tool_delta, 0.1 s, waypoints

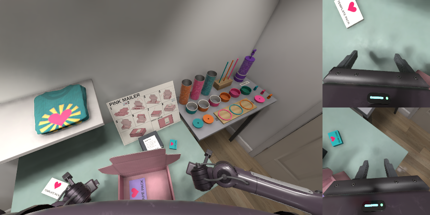R 186 710 180, 21 91 36, 92 -6 -39, 42. L -360 755 90, -34 93 16, 71 13 69, 101. Base. Camera 836, 0 78 62, 100 0 0

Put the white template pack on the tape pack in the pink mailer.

R500500500500500499500 L573440537507497473500 B500500500
